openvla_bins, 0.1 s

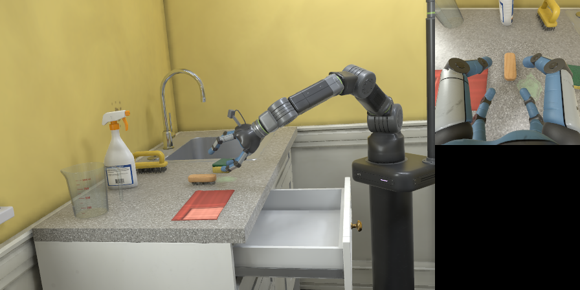R 12 39 1694, -76 56 33, 60 41 69, 78, tips 0 -47 147, 47 0 146, 1 48 147, -47 0 146. Camera 1393, -9 -97 -20

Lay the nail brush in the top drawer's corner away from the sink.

121 129 131 128 128 128 134 128 128 128 128 128 128 128 128 128 128 128 128
